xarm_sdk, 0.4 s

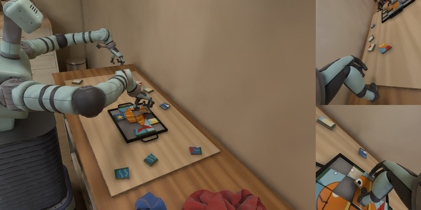R 596 -270 59, 1 0 -100, 98 -20 1, 25, tips 13 13 91, 14 64 91, 5 38 53. L 653 237 76, -1 -1 -100, -62 78 0, 27, tips 13 -12 91, 13 -66 92, 6 -37 62. Base. Camera 193 -1001 627, 46 70 -54, 86 -49 10
right.set_servo_cartesian([595.6, -269.6, 58.6, 179.5, -0.1, 78.2])
right.set_gripper_position(265)
right.move_thumb(13.3, 13.3, 90.9)
right.move_index(13.5, 64.4, 91.3)
right.move_middle(5.2, 37.6, 52.6)
left.set_servo_cartesian([652.7, 236.8, 76.3, -179.9, -0.5, -141.5])
left.set_gripper_position(280)
left.move_thumb(13.1, -12.1, 90.9)
left.move_index(13.4, -65.8, 92.0)
left.move_middle(5.5, -36.7, 61.8)
base.move(0.0, 0.0, 0.0)

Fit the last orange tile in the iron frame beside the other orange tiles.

right.set_servo_cartesian([574.8, -241.8, 46.1, 179.8, -0.2, 92.2])
right.set_gripper_position(106)
right.move_thumb(13.6, 18.5, 89.6)
right.move_index(14.5, 58.1, 89.4)
right.move_middle(5.2, 37.1, 53.2)
left.set_servo_cartesian([652.8, 236.9, 76.1, -180.0, -0.5, -141.5])
left.set_gripper_position(284)
left.move_thumb(12.4, -11.7, 90.9)
left.move_index(13.4, -65.4, 92.1)
left.move_middle(5.6, -36.9, 61.7)
base.move(0.0, -0.1, 0.0)
